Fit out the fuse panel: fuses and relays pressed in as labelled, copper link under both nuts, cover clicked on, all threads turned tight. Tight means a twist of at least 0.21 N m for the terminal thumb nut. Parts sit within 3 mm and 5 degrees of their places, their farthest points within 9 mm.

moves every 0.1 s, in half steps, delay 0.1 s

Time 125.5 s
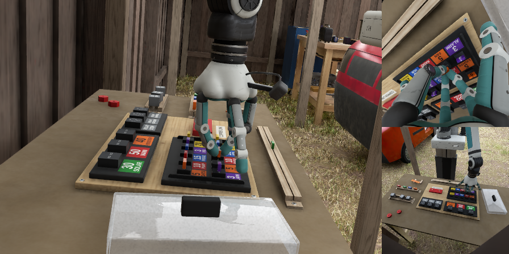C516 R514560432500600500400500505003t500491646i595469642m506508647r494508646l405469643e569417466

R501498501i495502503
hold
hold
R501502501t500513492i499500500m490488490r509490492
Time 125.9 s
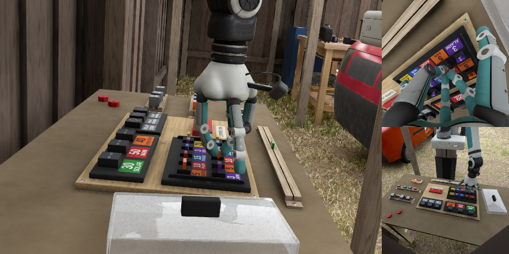C516 R514560432500600500400500505003t500491646i590471645m506508647r494508646l405469643e569417466

R503506500t500519487i500500499m487483486r512486488
R503506500t500520486m486482485r513485487
R501504501
R499504501
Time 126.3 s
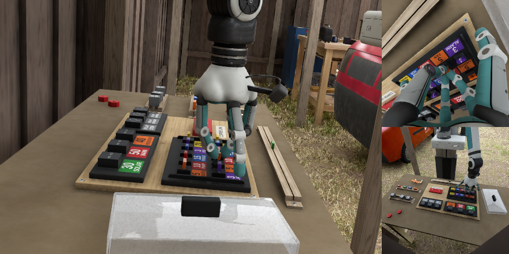C516 R514561432500600500400500505002t500492646i589471645m505507647r494508646l405469643e568418465

R499506501
R504506501500500503500
R511506503499500507500
R510510504500500517500
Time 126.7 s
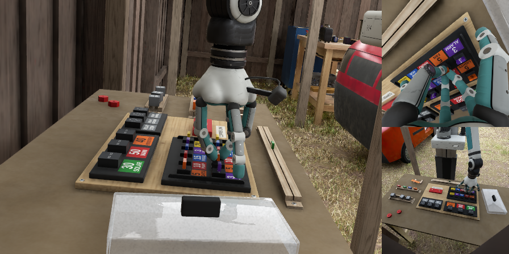C516 R514562432499600500400499505002t500493646i590471644m505508647r494508646l405469643e568418465

R507512504502500524500
R506510503502500518500
hold
R503508503
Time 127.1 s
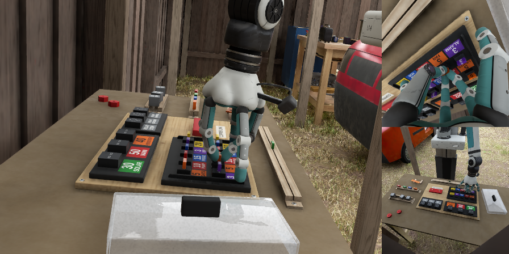C516 R515562432486599501401486505002t500493645i590471644m505508647r494508646l405469643e571416464

hold
R501510504i499500501m487481484r513485487
R501516504m487480483
R503522506r513484486
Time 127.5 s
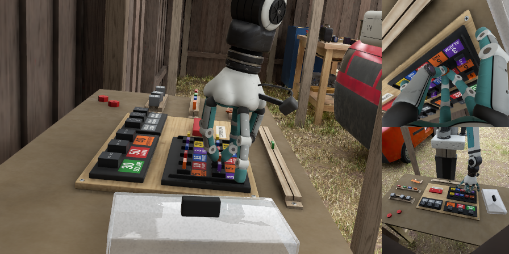C516 R515562432486599501401486505002t500493645i590471645m505508647r494508646l405469643e571416463

R503520506
Rt500520485m487482485r512484487
hold
hold
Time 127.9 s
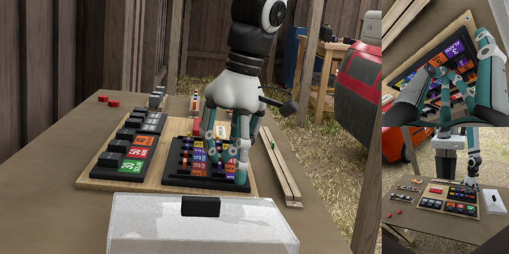C516 R515563432486599500401486505002t500493645i589471645m505508647r494508646l405469643e571416463

R501508504t500511494m493490494r506491494l498499499
R503502503t500500501m500500501r501500500l499500500
R501500501t500499500m500501500r500501500
R503500503m500500499
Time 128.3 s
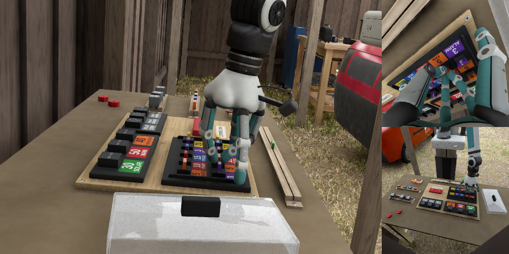C516 R515563432486599501401486505005t500492646i589471645m506510648r493510647l405469643e571416464

R503498503t500499499m500500499r500500499
R503492503t500498500i502499499m501500499r500500499l498499499
R501476501t500494500i506498497m503504499r498503499l495498496
R503458506t500489501i513496492m505506499r496506500l490497493
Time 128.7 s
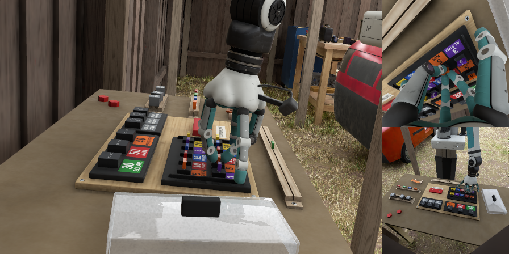C516 R515561432486599501401486505009t500489645i590470644m507511647r492511646l405469643e572415464

R502446524t500490501i515495491m505507500r495506500l487496491
R498442548499500499500i515495490m504505500r497504501
R495462576500500497500i512496491l492497493
R493484596500500497500i508498493l494498494
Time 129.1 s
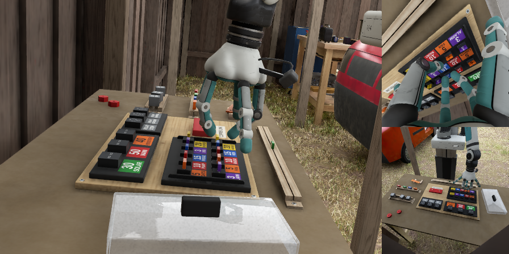C516 R514551441487599500401487505025t500480646i607465634m512517646r488517647l394466635e575407472

R493498605501500496500l493498494
R493498608501500496500i503499497l494498495
R494498606500500497500
R494498606500500497500
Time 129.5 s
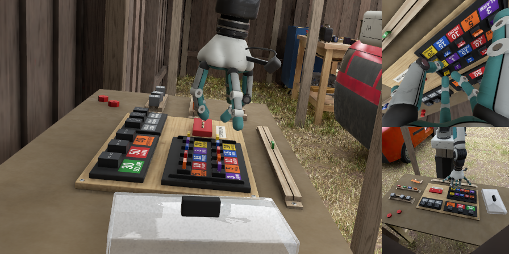C516 R512551463490599500401490505026t500479646i612464630m512517646r488517647l388464630e573404483

R494498606500502497500
R494498609501502496500
R493498608501500496500
R494500606501500496500
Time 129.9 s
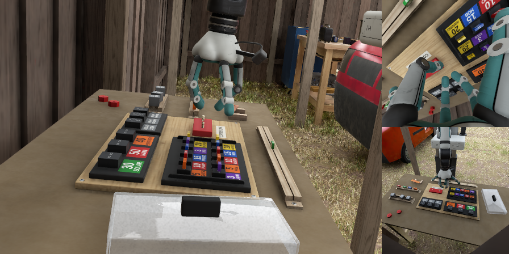C516 R511551486493600500400493505026t500479646i612463629m512517646r488517647l387464630e571403494

R494500606500500497500
R494498606500500497500
R493498608500500497500
R494498606501500496500
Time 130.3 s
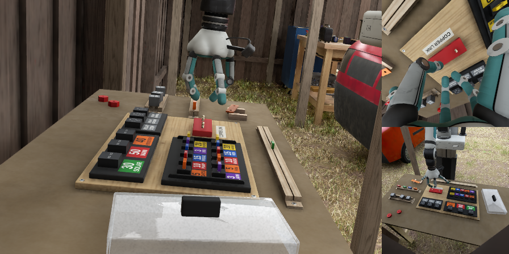C516 R509551508495600499400495505026t500479646i612463629m512517646r488517647l387464629e570404506

R494498606
R494500606501502496500
R494500606
R494502603500500497500
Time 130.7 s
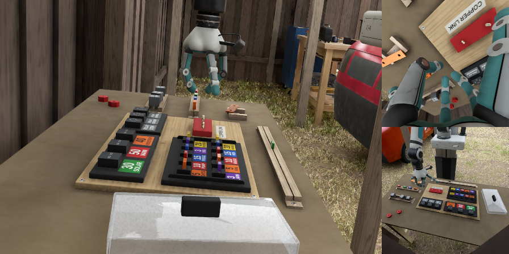C516 R507551531498600500400498506026t500479646i612463629m512517646r488517647l387464629e569407517

R495514588500500497500
R497526569501500496500
R499532538
R500530514
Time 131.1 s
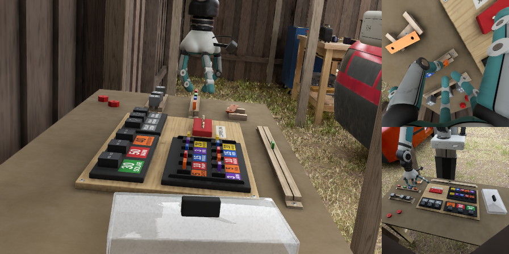C516 R507556546501600499400501505026t500479646i612463629m512517646r488517647l387464629e566413526

R501518501
R503508500
hold
hold
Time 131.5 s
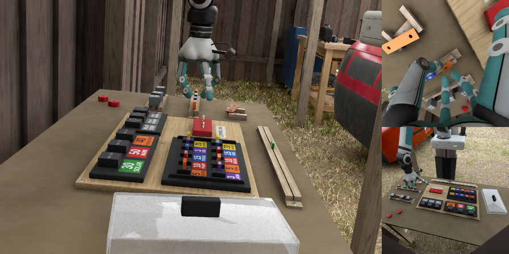C516 R506559546500600500400500505026t500479646i612463629m512517646r488517647l387464629e564415526

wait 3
R501498499
hold
R501498499
hold
hold
R500510500
R500522500500500503500
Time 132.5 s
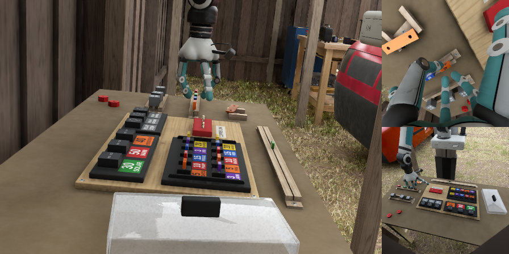C516 R506559546500600500400500505026t500479646i612463629m512517646r488517647l387464629e564415526

R501524501
R503518500
R503512500
hold
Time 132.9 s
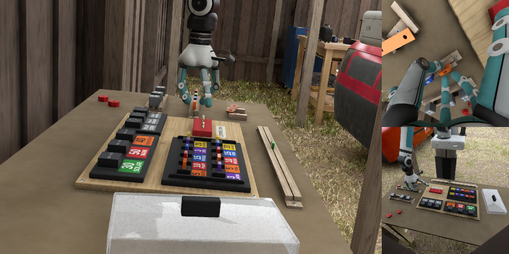C516 R506564546499600500400499505026t500479646i612463629m512517646r488517647l387464629e562418527

R501500501
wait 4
Rt500503500m499497500r502497500
Rt500504500m498496500r503496500
Rt500504500r503495499
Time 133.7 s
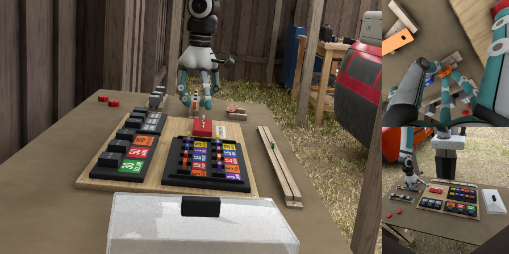C516 R506564546499600500400499505024t500481646i612463629m512517646r489516647l387464629e562418527

Rt500504500m497496500r504495499
Rt500504500m497496500r503495500
Rt500504500m497496500r503496500
Rt500504500m497496500r503496500
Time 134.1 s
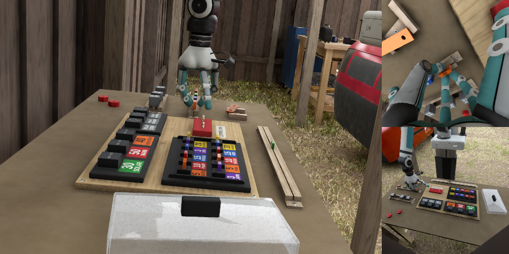C516 R506564546499600500400499505012t500486646i612463629m509512647r492510647l387464629e562418527

Rt500505500m497496500r504495500
Rt500499500m497496500r500500499
Rt500502499m499498499r502498498
R503496500t500514491i498501502m492490492r508488491l502500501
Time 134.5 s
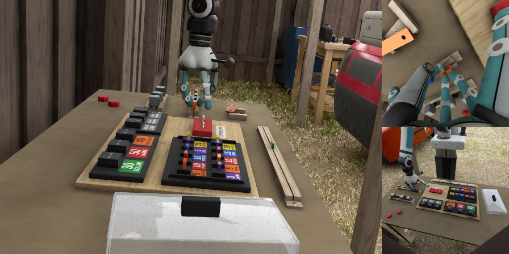C516 R506564546499600500400499505009t500487647i612463629m507510648r493509648l387464629e562418527

R503488500t500526482i496502504m486482484r515480484l504501504
R503472500t500532474i494502505m482476477r519474476l506502505
R501458499i494502505m483477478r518475477l506502505
R496440487i494502505l506502505
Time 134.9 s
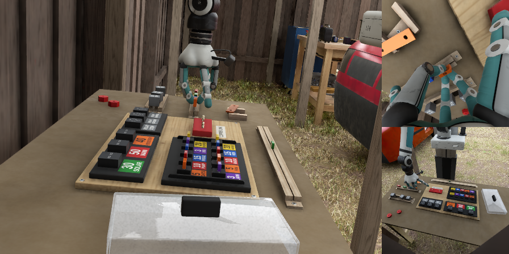C516 R506560546499600500400499505004t500489646i608465633m506508646r495508646l392465633e564414526

R488432472i494502505l506502505
R477448444i494502504l506502504
R467474420i494502504r517475477l506502504
R459492404i493502504l506502504
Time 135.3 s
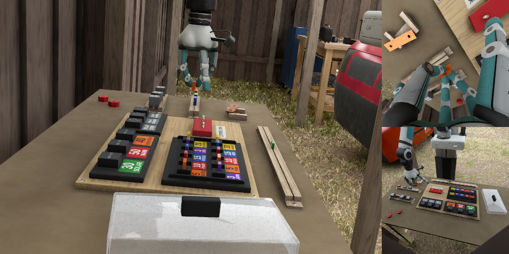C516 R503549537499600500400499505004t500490645i601467638m506508646r495508646l399467639e567409519

R458498403i493502504l507502504
R461500403500498500500i493502504
R459498404i493502504m483478479
R459498404l504501502
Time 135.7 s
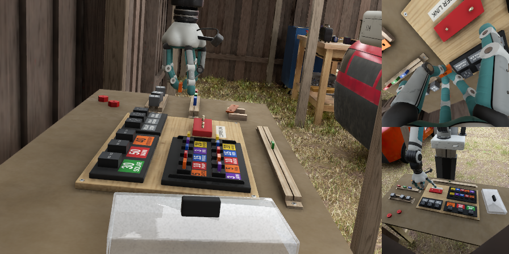C516 R493549516500600501400500505004t500490645i594470643m506508646r495508646l406469643e562412508

R461498406
R462500404i498501501r517475476l504501502
R459498404
R459498404499500499500
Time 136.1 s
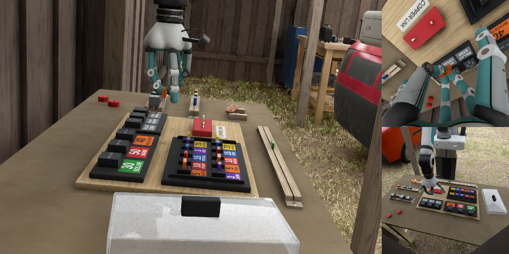C516 R484549496500600501400500505004t500490645i590471645m506508646r495508646l409470645e558417498

R461498406
R461498406
R461500409
R467510420
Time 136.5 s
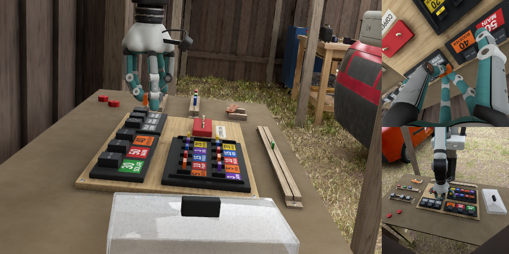C516 R475549475501600501400501505004t500490645i589471645m506508646r495508646l410470645e554425488

R474520435
R485526463
R496528487
R500518500
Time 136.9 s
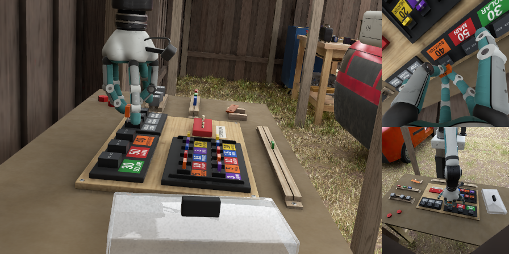C516 R470554463501600501400501505004t500490645i589471645m506508646r495508646l410470645e551433483

R501506501
R503500503
hold
hold
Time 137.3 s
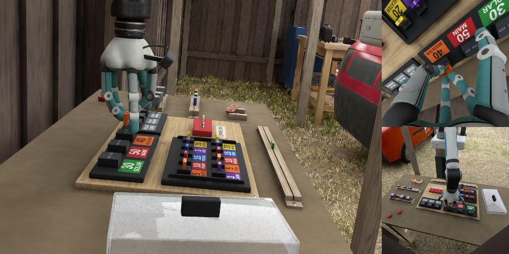C516 R470556463500600500400500505004t500490645i589471645m506508646r495508646l410470645e551434483

Rm484478480r517474475l501501500
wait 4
R503498503
hold
hold
hold
R501502504501500501500
R500506506503500503500
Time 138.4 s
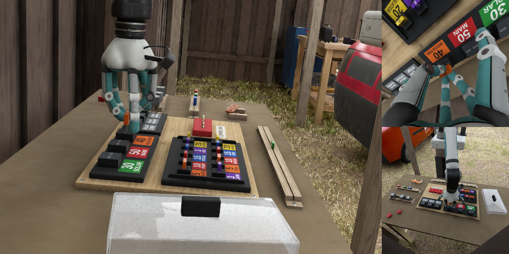C516 R470556463500600501400500505004t500490645i589471645m506508646r495508646l412471645e551434483

R501506504
R501504501
R500502503
R499500501
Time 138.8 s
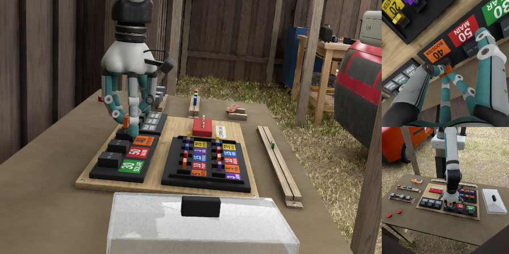C516 R470558464499600502400499505004t500490645i589471645m506508646r495508646l412471645e551435483

R504500501m484479481
R510500501
R509502503
R503506503t501529476r517473474
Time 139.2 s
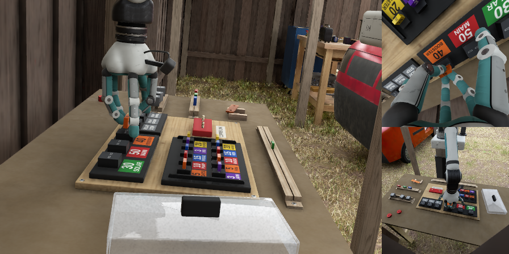C516 R470558463499600501400499505004t500490645i589471645m506508646r495508646l412471645e551434483

R503510503
R506512503
R506514503
R507516504
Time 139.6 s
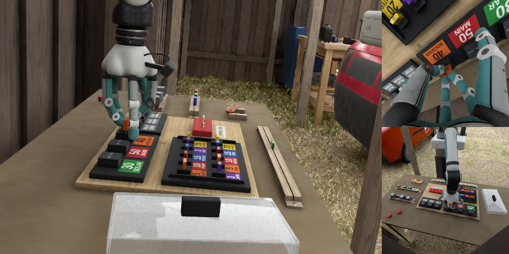C516 R470559463499600501400499505004t500490645i589471645m506508646r495508646l412471645e550435483

R509518503
R510522504
R510526504
R511526503
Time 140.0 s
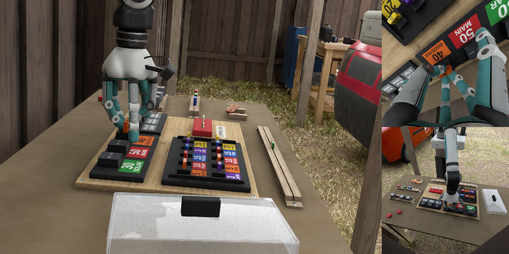C516 R470561464498600501400498505004t500490645i589471645m506508646r495508646l412471645e550436483

Rt500529476m483477478r517476478
hold
hold
R507512504t500516490m491487490r509486490
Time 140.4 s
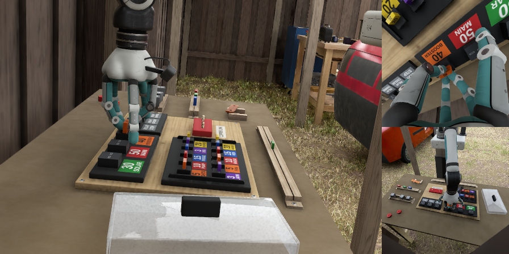C516 R470561463498600501400498505004t500491645i589471645m506509646r495508646l412471645e550437483

R503502503t500499500m500499500r500499500
R503500503m501500500r499500500
hold
R504500501t500500499m500500499r500500499
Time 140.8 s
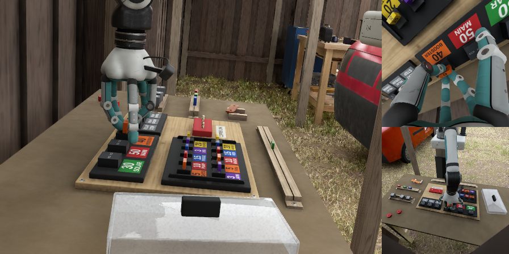C516 R470561463499600502400499505009t500488645i589471645m508510647r494510647l412471645e550437483

R503496503m500500499r500500499
R503492503t500495500i502499499m502503499r498503499l498499499
R503486503t500490501i512496493m505507499r494507499l488496494
R503474503t500490501i515495491m506508499r493508499l484495491
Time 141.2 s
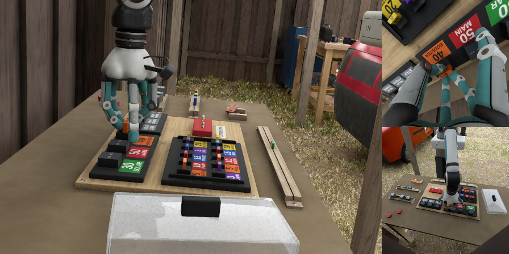C516 R470560464499600502400499505015t500484645i592470644m509513646r492513646l409470644e550436483

R503460506t500495501i515495490m504505500r495506500l487496492
R510452527i512496491m501502501r498502501l488496491
R520456554i510497492l490497492
R528472580l491497493
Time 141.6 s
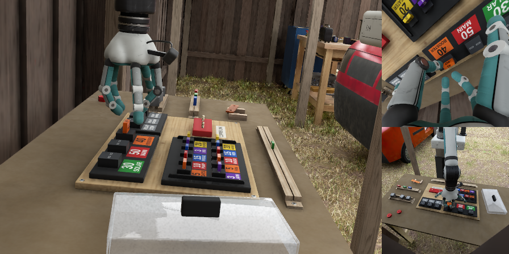C516 R472551469499600502400499505028t500479646i608465633m513518646r487518646l393465634e553428486

R534488597
R537496603i502499498m500499500
R536498600
R536498600
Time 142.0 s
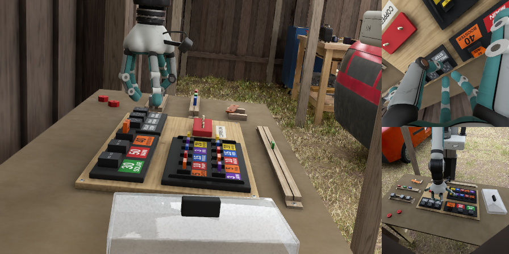C516 R479550490499600501400499505027t500479646i612464629m512517646r488518647l387463629e557420496

R536498600
R535498601
R535500601499500499500
R535500601
